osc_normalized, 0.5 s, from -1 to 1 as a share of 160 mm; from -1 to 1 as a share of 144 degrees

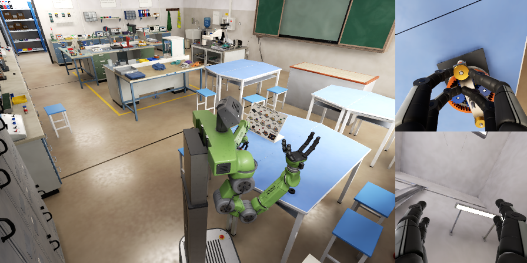R 325 -238 693, -8 -8 99, -99 -8 -9, 126, tips 18 -74 147, 18 74 147, -18 74 147, -18 -74 147. L 407 533 88, 0 0 -100, -99 -12 0, 22, tips 19 19 146, 18 -19 147, -18 -5 142, -18 7 142. Base. Camera -294 -953 1233, 17 84 -51, 98 -20 0

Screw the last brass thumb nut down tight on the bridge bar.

[0.000, 0.000, 0.000, 0.000, 0.000, 0.000, -1.00, 0.000, 0.000, 0.000, 0.000, 0.000, 0.000, 0.000, 0.000, 0.000, 0.000, 0.000, 0.000, 0.102, -0.057, 0.003, -0.001, 0.001, -0.439, 0.86, 0.001, 0.060, 0.022, 0.000, -0.085, 0.036, 0.000, -0.077, 0.029, 0.000, 0.078, 0.029, 0.000, 0.000, 0.000]
